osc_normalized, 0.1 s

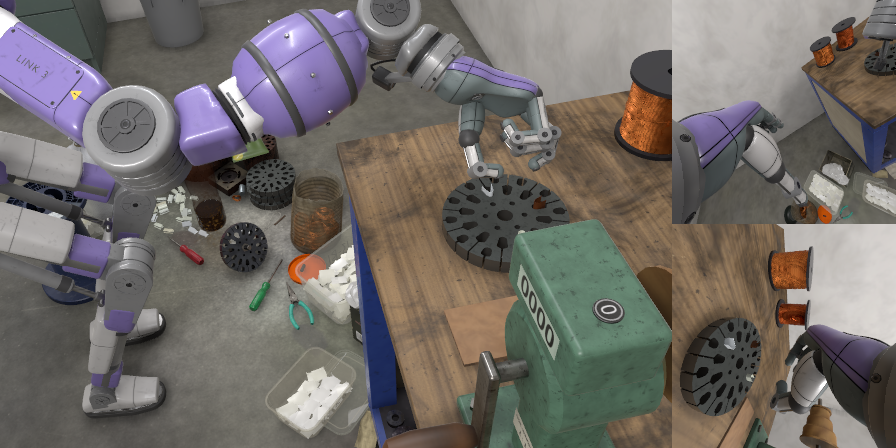R 696 -476 90, 4 -79 -61, 100 6 -1, 16, tips 18 25 107, 17 69 108, 7 43 74, -10 40 66. L 482 -61 202, 0 0 -100, -100 0 0, 96, tips 15 12 123, 21 -106 124, 4 -106 125, -13 -107 122. Camera 442 -984 589, 7 70 -71, 98 -18 -8

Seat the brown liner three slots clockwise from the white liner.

[-0.051, -0.017, 0.068, 0.074, 0.004, 0.001, 0.67, 0.000, 0.000, 0.000, 0.000, 0.000, 0.000, 0.000, 0.000, 0.000, 0.000, 0.000, 0.000, 0.000, 0.000, 0.000, 0.000, 0.000, 0.000, -1.00, 0.000, 0.000, 0.000, 0.000, 0.000, 0.000, 0.000, 0.000, 0.000, 0.000, 0.000, 0.000]
